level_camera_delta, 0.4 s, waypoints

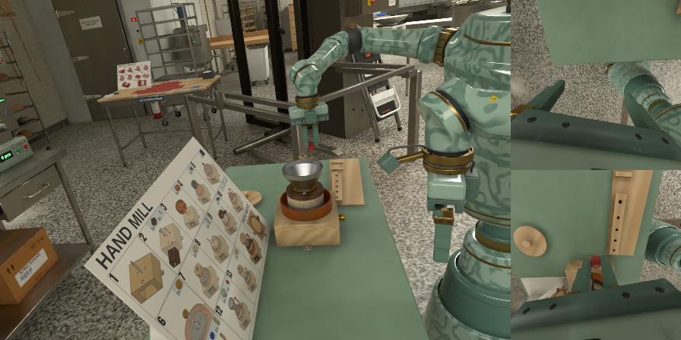R 118 404 1034, 1 100 1, 100 -1 5, 19. L 256 379 489, 0 100 -1, 40 0 91, 108. Base. Camera 598, -6 41 91, 99 14 0

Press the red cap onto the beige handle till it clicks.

R467463431500491501491 L500500500500500500500 B500500500
